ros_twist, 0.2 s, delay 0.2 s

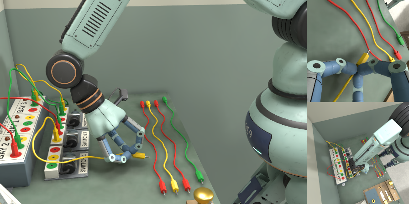R 399 72 31, -52 10 -85, -26 93 27, 3, tips 0 -10 131, 7 4 130, -8 5 131. Base. Camera 455 749 483, -14 -90 -42, -99 15 0

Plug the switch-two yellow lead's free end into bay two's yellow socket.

twist: {linear: {x: 0.000, y: 0.000, z: 0.000}, angular: {x: 0.00, y: 0.00, z: 0.00}}
gripper: {position: 0.000}
thumb: {thumb_x: 0.000, thumb_y: 0.006, thumb_z: -0.002}
index: {index_x: 0.000, index_y: 0.000, index_z: 0.000}
middle: {middle_x: 0.000, middle_y: 0.000, middle_z: 0.000}
cmd_vel: {linear: {x: 0.000, y: 0.000}, angular: {z: 0.00}}
